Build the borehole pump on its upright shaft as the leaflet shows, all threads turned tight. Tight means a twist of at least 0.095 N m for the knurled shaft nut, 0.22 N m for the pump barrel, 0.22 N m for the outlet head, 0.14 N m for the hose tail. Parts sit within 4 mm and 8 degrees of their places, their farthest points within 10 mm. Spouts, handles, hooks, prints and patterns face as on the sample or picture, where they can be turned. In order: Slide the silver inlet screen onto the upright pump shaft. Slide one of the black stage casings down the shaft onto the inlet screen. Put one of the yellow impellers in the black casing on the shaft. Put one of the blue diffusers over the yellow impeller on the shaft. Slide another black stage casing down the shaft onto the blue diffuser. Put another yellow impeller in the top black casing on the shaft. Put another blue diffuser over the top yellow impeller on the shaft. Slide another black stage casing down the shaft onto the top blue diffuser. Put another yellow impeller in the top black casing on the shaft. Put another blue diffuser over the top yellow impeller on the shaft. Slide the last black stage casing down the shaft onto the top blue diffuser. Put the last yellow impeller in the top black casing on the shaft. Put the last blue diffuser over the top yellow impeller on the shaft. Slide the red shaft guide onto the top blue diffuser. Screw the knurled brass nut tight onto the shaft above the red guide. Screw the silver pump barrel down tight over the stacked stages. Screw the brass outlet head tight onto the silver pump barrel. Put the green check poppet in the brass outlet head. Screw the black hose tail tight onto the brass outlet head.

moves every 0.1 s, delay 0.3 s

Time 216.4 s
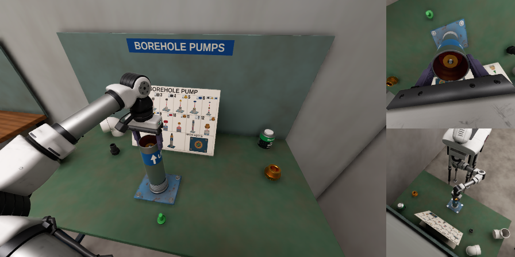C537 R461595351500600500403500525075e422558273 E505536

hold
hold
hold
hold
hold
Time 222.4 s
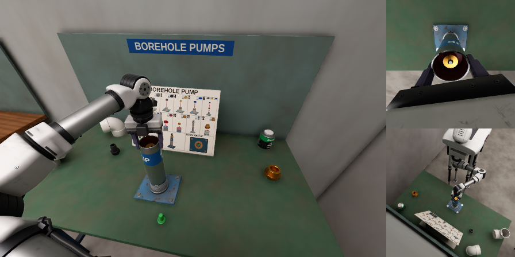C537 R461596350500600500599500488075e422557272 E505536

R502500502501553501500e501495499
R502500502501552501500
R502500502501552501500e500501501
R502500502501553501500e501498500
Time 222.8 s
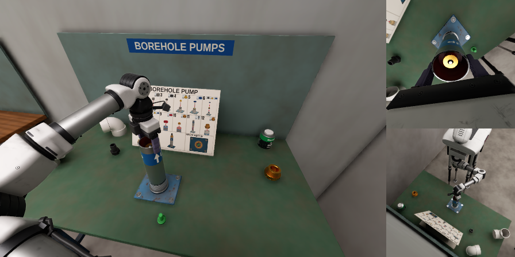C537 R461596350500600500554499416074e423555271 E505536

R501500502501553501500
R501500501501553501500e501497500
R501500501501553501500e501496500
R501500501501553500500e500501501
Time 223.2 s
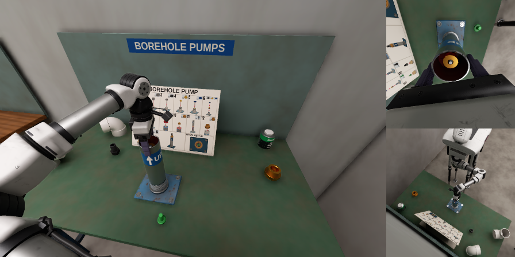C537 R461596350500600500480500402074e422557272 E505536

R501500501500553500500e501497500
R501500501500552500500
R501500501500552500500
R500500501500551500500
